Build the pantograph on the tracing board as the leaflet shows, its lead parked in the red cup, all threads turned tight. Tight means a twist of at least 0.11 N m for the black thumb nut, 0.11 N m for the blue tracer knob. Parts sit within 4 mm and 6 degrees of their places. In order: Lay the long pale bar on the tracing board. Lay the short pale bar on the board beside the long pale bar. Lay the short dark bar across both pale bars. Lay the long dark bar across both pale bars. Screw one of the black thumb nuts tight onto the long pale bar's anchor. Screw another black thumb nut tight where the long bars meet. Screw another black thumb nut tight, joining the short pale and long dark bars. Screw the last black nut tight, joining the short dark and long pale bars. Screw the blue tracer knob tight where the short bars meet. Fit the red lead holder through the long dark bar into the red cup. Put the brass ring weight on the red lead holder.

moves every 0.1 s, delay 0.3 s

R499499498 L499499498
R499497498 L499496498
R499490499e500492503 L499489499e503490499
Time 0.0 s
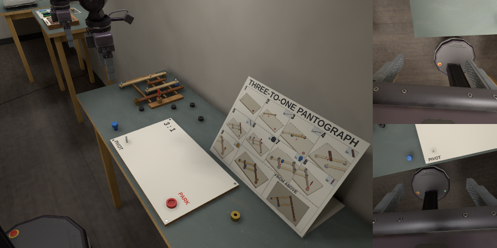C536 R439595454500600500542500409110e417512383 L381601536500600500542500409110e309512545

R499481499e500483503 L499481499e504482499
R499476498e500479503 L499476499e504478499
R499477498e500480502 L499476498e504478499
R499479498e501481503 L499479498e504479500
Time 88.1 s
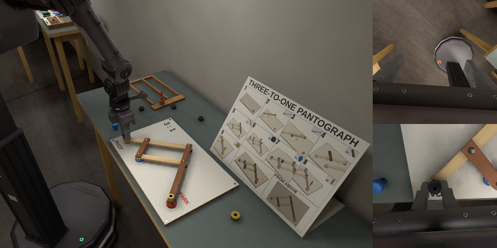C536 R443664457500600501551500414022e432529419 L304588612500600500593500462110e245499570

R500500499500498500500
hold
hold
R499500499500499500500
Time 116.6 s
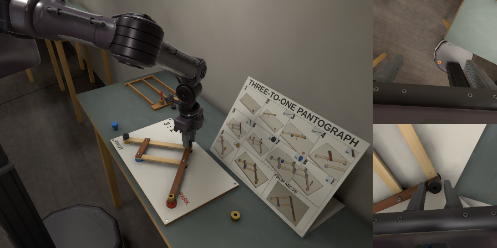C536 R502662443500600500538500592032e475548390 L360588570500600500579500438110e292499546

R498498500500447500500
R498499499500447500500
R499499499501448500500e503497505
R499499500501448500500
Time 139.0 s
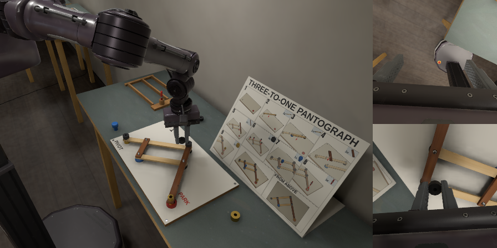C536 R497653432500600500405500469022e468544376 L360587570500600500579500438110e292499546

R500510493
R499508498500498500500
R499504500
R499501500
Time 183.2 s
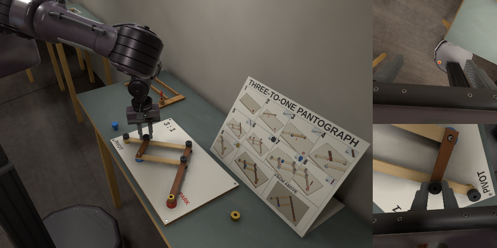C536 R463662452500600500401500513023e474554389 L360588570500600500579500438110e292499546

R500500499500552500500
R500500500500552500500
R500500500500552500500
R499500500500552500500
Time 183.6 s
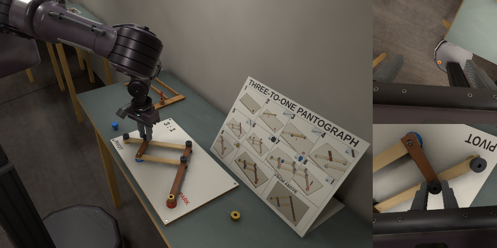C536 R463662452500600500432500573023e474554389 L360588570500600500579500438110e292499546

R499500499500552500500
R499500499500552500500
R499500499500552500500
R499500499500552500500
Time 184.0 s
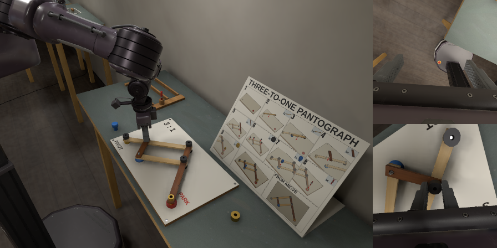C536 R463662452500600500504500600023e474554389 L360588570500600500579500438110e292499546

R499500499500552500500e501500502
R499500499500552500500
R499500499500552500500
R499500499500552500500
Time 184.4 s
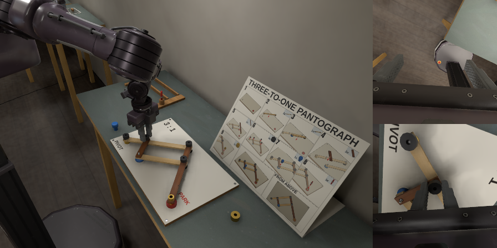C536 R463662452500600500574500568023e474555389 L360588570500600500579500438110e292499546

R499500499500552500500
R499500499500552500500
R499500499500552500500
R499500499500552500500
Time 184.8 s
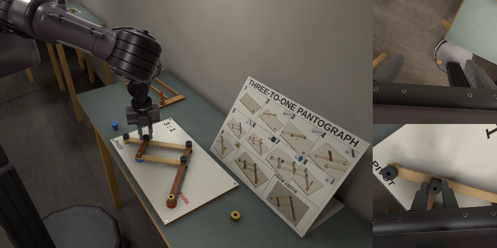C536 R463662452500600500599500486023e474555388 L360588570500600500579500438110e292499546

R499500500501552500500
R499500500501552500500e501499501
R499500500500548500500
R499500500500530500500
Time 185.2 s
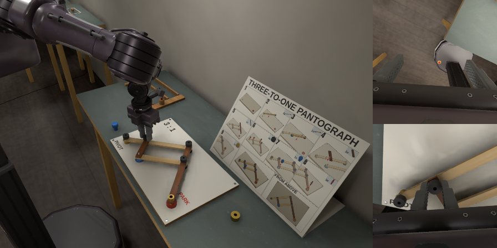C536 R463662452500600500567500426023e473556388 L360588570500600500579500438110e292499546

R499500500500511500500
hold
hold
R499500499501500500510
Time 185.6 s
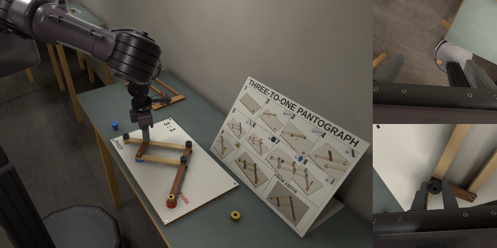C536 R463662452500600500527500404023e473556388 L360588570500600500579500438110e292499546

R499500499500500500508
hold
hold
R500500500
hold
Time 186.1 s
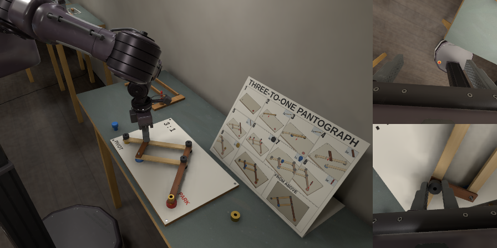C536 R463662452500600500527500404030e473556388 L360588570500600500579500438110e292499546

R499499499501496500500
R499499499501478500500
R499500499500459499500
R499500500500450499500
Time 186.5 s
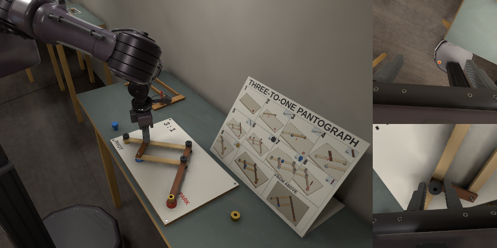C536 R463662453500600500528500404031e473556388 L360588570500600500579500438110e292499546

R499499500500448500500
R500499499500448500500
R500499499500448500500
R499499499500448500500
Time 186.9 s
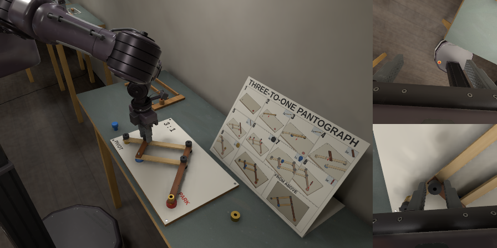C536 R463662452500600500578500437031e473556388 L360588570500600500579500438110e292499546

R499499499500448499500e502498503
R499499500500448499500
R499499500500448500500
R499500499500448500500
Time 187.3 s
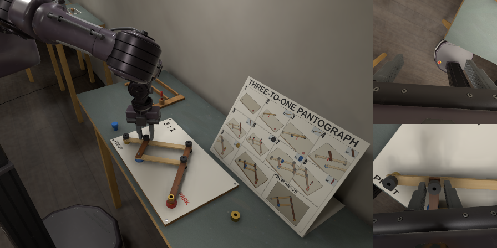C536 R463662452500600500598500520031e474555388 L360588570500600500579500438110e292499546

R499500499500448500500
R499499500500448500500
R499499500500448499500
R500499499500448499500
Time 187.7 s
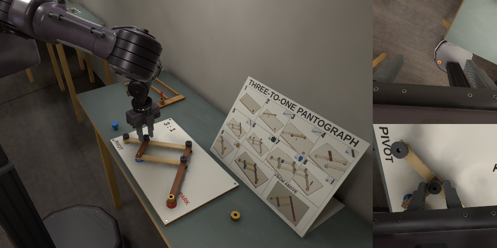C536 R463662452500600500563500578031e474555389 L360588570500600500579500438110e292499546

R499499499500448500500
R499499499500448500500e502497504
R499500499500448500500
R500499500500448500500
